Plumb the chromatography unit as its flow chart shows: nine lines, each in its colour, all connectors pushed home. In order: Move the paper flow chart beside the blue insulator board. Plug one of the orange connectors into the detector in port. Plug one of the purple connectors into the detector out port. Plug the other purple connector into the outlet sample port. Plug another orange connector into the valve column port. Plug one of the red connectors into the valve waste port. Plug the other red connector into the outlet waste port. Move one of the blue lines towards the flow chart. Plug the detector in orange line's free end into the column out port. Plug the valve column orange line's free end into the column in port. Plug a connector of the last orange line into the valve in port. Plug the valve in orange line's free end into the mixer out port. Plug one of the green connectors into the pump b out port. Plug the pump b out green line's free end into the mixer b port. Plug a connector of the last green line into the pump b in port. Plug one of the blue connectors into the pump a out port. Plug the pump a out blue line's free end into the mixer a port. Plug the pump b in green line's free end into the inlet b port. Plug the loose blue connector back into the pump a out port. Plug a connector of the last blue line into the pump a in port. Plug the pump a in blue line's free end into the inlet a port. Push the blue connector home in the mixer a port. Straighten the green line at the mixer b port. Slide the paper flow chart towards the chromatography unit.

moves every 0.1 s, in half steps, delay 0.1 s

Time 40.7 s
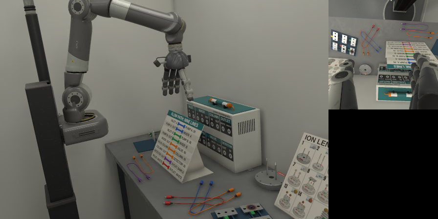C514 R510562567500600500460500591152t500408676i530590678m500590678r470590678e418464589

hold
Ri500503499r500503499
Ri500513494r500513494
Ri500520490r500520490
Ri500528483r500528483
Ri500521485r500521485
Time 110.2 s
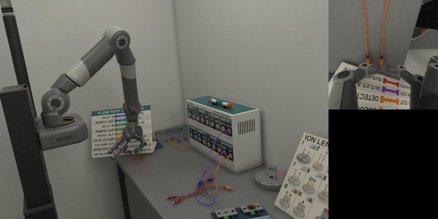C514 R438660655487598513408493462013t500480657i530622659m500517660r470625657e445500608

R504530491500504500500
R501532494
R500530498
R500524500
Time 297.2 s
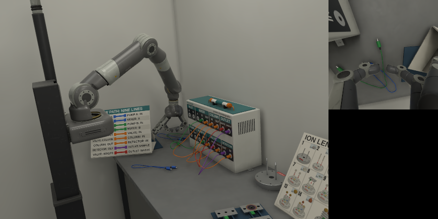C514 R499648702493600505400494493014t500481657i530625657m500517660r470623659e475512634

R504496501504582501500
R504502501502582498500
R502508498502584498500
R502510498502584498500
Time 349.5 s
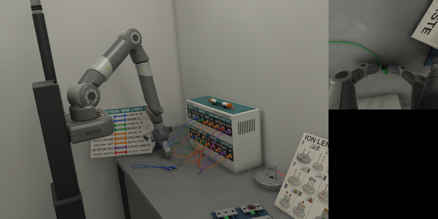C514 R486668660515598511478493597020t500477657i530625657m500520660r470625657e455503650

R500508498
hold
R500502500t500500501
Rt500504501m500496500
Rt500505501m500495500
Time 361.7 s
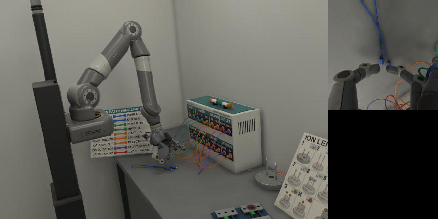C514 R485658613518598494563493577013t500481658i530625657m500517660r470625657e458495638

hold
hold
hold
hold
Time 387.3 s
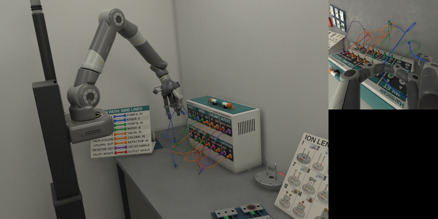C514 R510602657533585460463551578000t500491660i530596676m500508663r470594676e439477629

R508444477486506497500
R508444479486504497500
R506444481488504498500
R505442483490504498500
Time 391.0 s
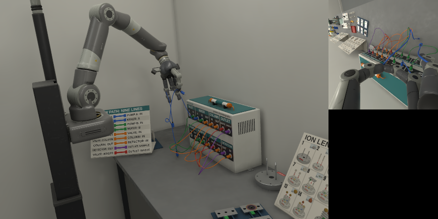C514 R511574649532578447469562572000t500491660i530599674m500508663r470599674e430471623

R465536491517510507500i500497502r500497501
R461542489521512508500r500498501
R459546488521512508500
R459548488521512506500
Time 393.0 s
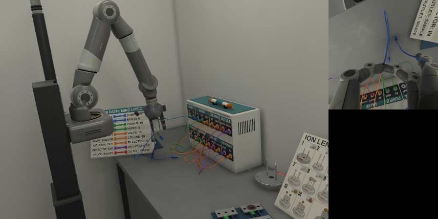C514 R479629635508599507500494600000t500491660i530594676m500508663r470595676e439471608

R500516500504500501500
hold
R500502498
R498500500
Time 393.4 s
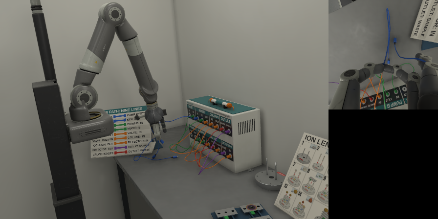C514 R479634635508599509500491600000t500491660i530594676m500508663r470595676e443473608

hold
hold
hold
hold
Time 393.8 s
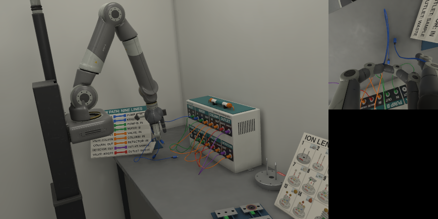C514 R478634635508599509500491600000t500491660i530594676m500508663r470595676e443473608

hold
hold
R500504498
R502508498
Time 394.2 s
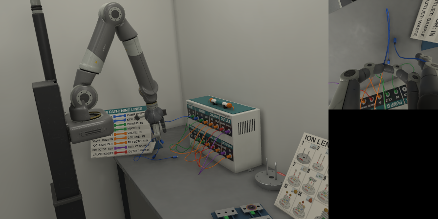C514 R478634635508599509500491600000t500491660i530594676m500508663r470595676e443473608

R504516499502502498500
R505524497506502499500
R507534495508502500500
R509542494508502500500
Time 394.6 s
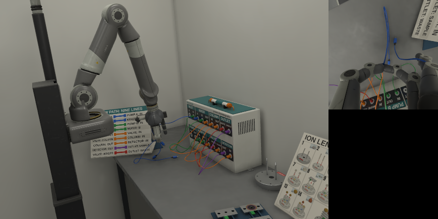C514 R479637635509599511501489599000t500491660i530594676m500508663r470595676e448475608

R509548496508500500500
R509552496508500500500
R511550496506502499500
R511544496506502499500
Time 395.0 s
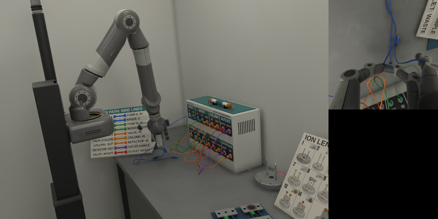C514 R481648634509598517501483599000t500491660i530594676m500508663r470595676e461484604

R507536497
R504528499504500501500
R504520501
R504512501t500510493i500501500
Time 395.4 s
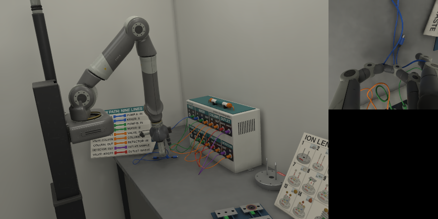C514 R483656633509598520502480598000t500491660i530594676m500508663r470595676e470491602

Rt500505494i500508496m500490492r500507496
Rt500496497i500517491m500502496r500520489
Rt500489499i500522487m500509498r500522487
Rt500489500i500523484m500511499r500516489
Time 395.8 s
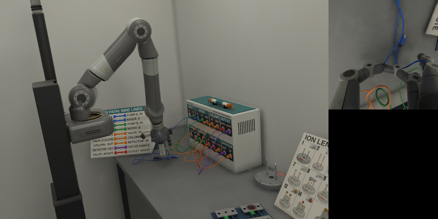C514 R483658633509597520502479598000t500490659i530602673m500508661r470603672e472493602

Rt500492500i500519484r500513490
Ri500514487m500504500
Ri500510491
hold
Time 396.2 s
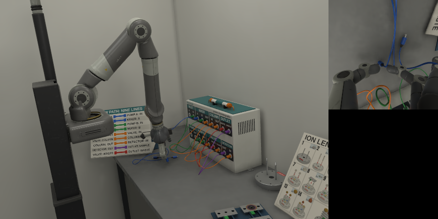C514 R483658633509597520502479598016t500480658i530627655m500519660r470624658e472493602

Ri500502498
Ri500501500
Ri500499501
Ri500497503
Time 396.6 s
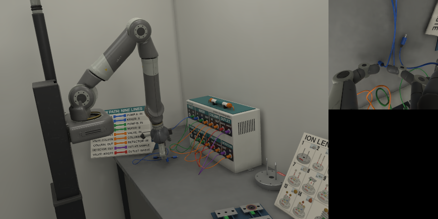C514 R483658633509597520502479598016t500479658i530631651m500519660r470625657e472493602

Ri500496504
hold
Ri500502498
Ri500502498
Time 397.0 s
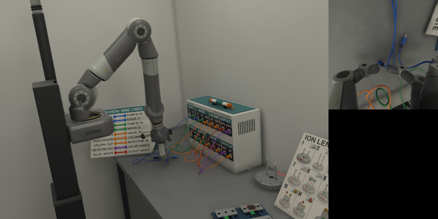C514 R483658633509597520502479598016t500479658i530625657m500519660r470625657e472493602

R500498500
R498494500498500500500
R496486499494500499500i500502497
R496480501492500500500
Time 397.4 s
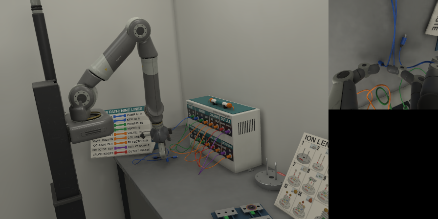C514 R483657633509598519502480598016t500479658i530625657m500519660r470625657e471492603

R493472503488500500500i500503496
R493466503484500501500i500506494
R491466504482500501500i500507493
R493466505480500500500i500507493
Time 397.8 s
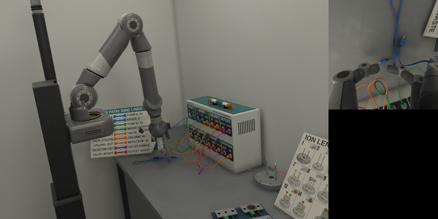C514 R482650633509599510502490599016t500479658i530624658m500519660r470625657e462486612

R495466503478500500500i500505494
R495468503478500500500i500504494e435484563
R494470501475500501500i500503495e440490556
R496472499471500501500i500505493e442498558
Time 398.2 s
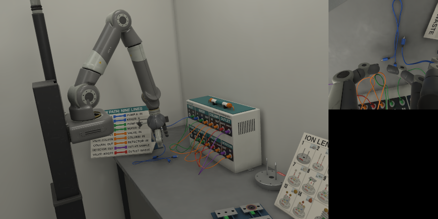C514 R480643634508599494502506600016t500479658i530625656m500519660r470625657e447481626

R498470502469500500500i500507491e444502559
R496468501469500500500i500508490
R496470501469500500500i500508489
R496472501471500501500i500508490
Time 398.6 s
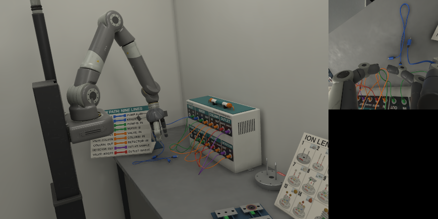C514 R479636633508596473502527596016t500479658i530628654m500519660r470625657e436480637

R498476502474500499500i500507490
R498482500480500500500i500506491
R498486500484498501500i500506491
R498490500490498500500i500505492
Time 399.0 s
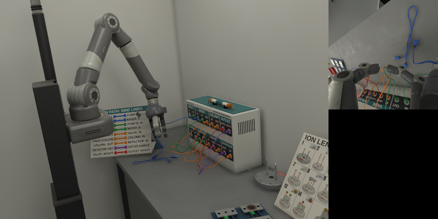C514 R479631633508590457502543590016t500479658i530631651m500519660r470625657e430482644

R498494500494500499500i500505492
Ri500504493
Ri500504493
Ri500504494
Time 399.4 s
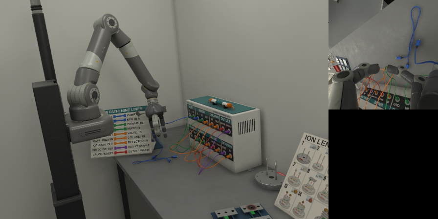C514 R478630633508588453502547588016t500479658i530632649m500519660r470625657e428483646

Ri500503494
Rt500502501i500493507m500500501r500498502
Rt500512506i500482516m500500510r500480515
Rt500533510i500442535m500500521r500444530
Rt500552505i500417533m500493524r500410530
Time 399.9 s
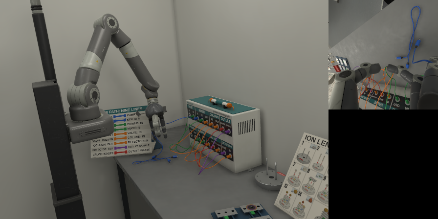C514 R478630633508588453502547588012t500484662i530616664m500520667r470614666e428483646

Rt500557494i500409518m500491517r500414517
Rt500544487i500440505
Rt500530484i500468498m500483500
Rt500521486i500493499m500483499r500486498
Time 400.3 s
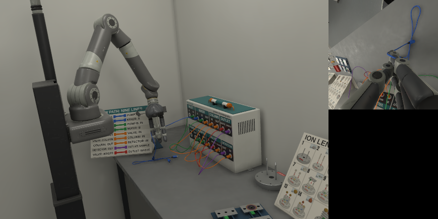C514 R478630633508588453502547588000t500524674i530519691m500539691r470523690e428483646

Rt500516488i500450475m500434478r500447476
Rt500503493i500423406m500396405r500417402
Rt500490492i500460351m500426345r500461348
Rt500490489i500522367m500458338r500524364
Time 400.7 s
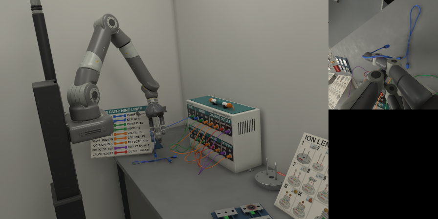C514 R478630633508588453502547588000t500515678i530445636m500526690r470445634e428483646

Rt500496489i500547424m500464338r500550426
Ri500535470m500477339
Rt500507494i500539471m500497341
Rt500513494i500543470m500506339
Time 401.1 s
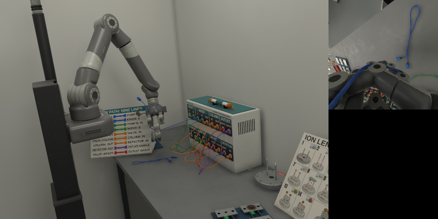C514 R478630633508588453502547588000t500491673i530452556m500503683r470450554e428483646

Rt500515494i500540471m500501340
Ri500535472m500491343
Rt500516495i500533473m500488344
Rt500517494m500487344
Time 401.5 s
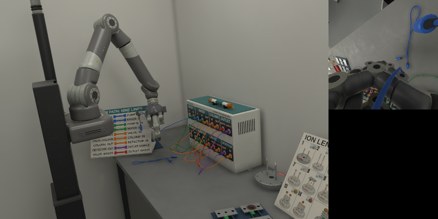C514 R478630633508588453502547588000t500488672i530452555m500500682r470450554e428483646

Rt500517495
Rt500517494
Rt500517495
Rt500517494
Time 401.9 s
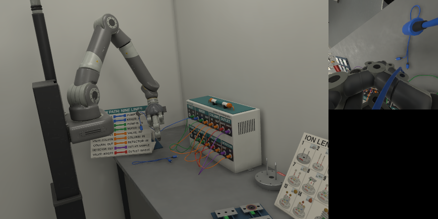C514 R478630633508588453502547588000t500488672i530452555m500500682r470450554e428483646

Rt500517495
Rt500517494
Rt500517495
Rt500517494
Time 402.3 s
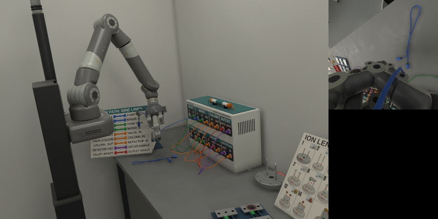C514 R478630633508588453502547588000t500488672i530452555m500500682r470450554e428483646

Rt500517495
Rt500517494
Rt500517495
Rt500517494
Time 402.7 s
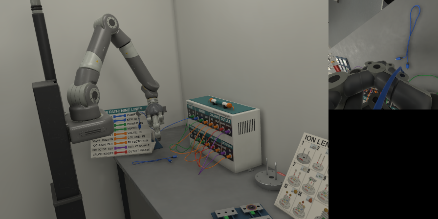C514 R478630633508588453502547588000t500488672i530452555m500500682r470450554e428483646

Rt500517495
Rt500517494
Rt500517495
Rt500517494
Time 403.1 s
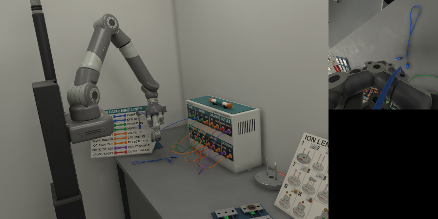C514 R478630633508588453502547588000t500488672i530452555m500500682r470450554e428483646

Rt500517495
Rt500517494
R500500500502500500500t500517495
R500500500504498501500t500517494
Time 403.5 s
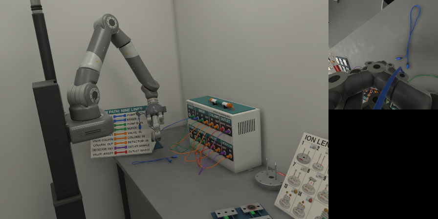C514 R478630633508588453502547588000t500488672i530452555m500500682r470450554e428483646

R498502500508496500500t500517495
R498502500512492500500t500517494
R498502500518490499500t500517495
R498504500525488499500t500517494
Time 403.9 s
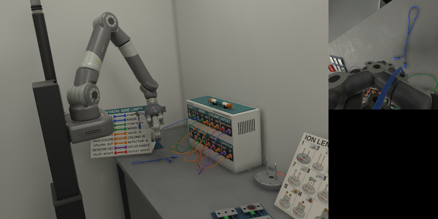C514 R478630633510591460498540592000t500488672i530452555m500500682r470450554e428481643

R496506501529486499500t500517495
R496506499531484500500t500517494
R496504499530484502500t500517495m500498343
R496504499528484503500t500517494m500507342
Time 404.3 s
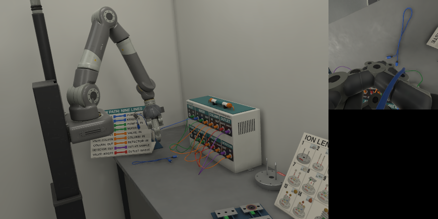C514 R477632634514597482487520597000t500488672i530452555m500500682r470450554e430475633

R498504500526486503500t500517495m500509340
R498504500522490502500t500517494
R496504499518492501500t500517495
R496504501516492501500t500517494
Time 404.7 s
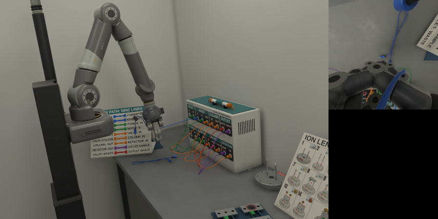C514 R477633634513599501478502598000t500487672i530452555m500500682r470450554e436472619

R496504499514492503500t500517495
R496504497514492503500t500517494
R496504499514492503500t500517495
R496506499514492503500t500517494
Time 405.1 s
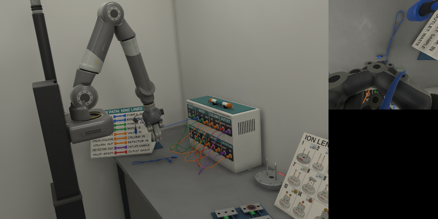C514 R477634635511599512473492596000t500487672i530452555m500500682r470450554e442472608

R496506499516492503500t500517495
R496506499516492503500t500518494
R498506500516492503500t500517495
R496508501516492503500t500518494
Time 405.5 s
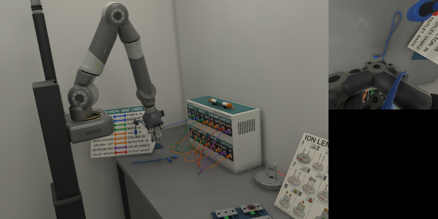C514 R476635635509597523468481593000t500487672i530452555m500500682r470450554e449474595

R496508501518490503500t500517495
R492508498520490504500t500518494
R493510497522490504500t500517495
R490510498524488505500t500518494i500534472
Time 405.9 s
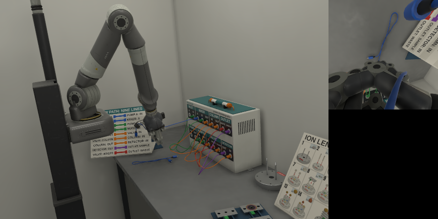C514 R475636635504593536462469587000t500487672i530452555m500500682r470450554e456480576

R490512498524488505500t500517495i500538471
R490512498523488506500t500518494i500543471
R492510500521490506500t500517495i500547471
R494508499515492505500t500518494i500551471
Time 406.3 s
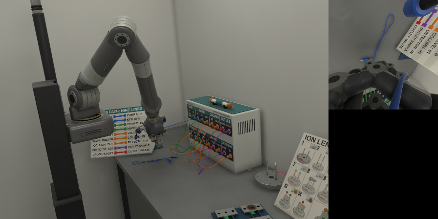C514 R474638636497586551457453577000t500487672i530452555m500500682r470450553e461494551

R492506498509494504500t500517495i500552470
R494504501506496501500t500518494i500554469e499522475
Rt500517495i500555469e500508492
Rt500518494i500556469
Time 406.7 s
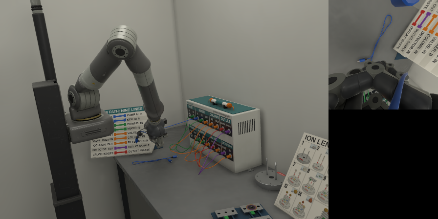C514 R474639636494582556456447572000t500487672i530451553m500500682r470450553e461503539

Rt500517495
Rt500518494
Rt500517495
Rt500518494
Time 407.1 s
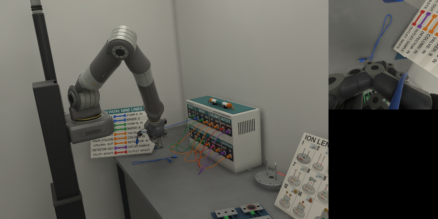C514 R474639636494582556456447572000t500487672i530451553m500500682r470450553e461504539

Rt500517495
Rt500518494
Rt500517495
Rt500518494
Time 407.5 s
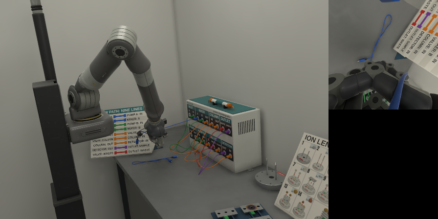C514 R474639636494582556456447572000t500487672i530451553m500500682r470450553e461504539

Rt500517495
R496498501498500500500t500518494
R501494506494502497500t500517495
R504490511491504496500t500518494
